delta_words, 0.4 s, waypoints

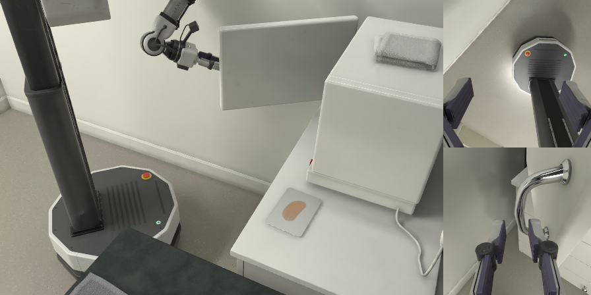R -20 650 1226, 91 40 13, 14 0 -99, 27. L -152 556 1683, 0 100 0, 30 0 -95, 96. Camera 1642, -1 63 78, 100 2 0

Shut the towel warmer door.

R right 27 up 3 away 1 cw 2 tipright 1 L right 0 tipaway 0
